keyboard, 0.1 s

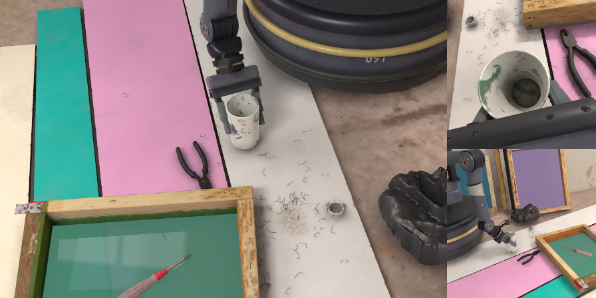R -27 1039 966, 19 77 -61, -95 0 -30, 67. Camera 1116, -5 76 65, 100 7 0

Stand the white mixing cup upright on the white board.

> f4 x6
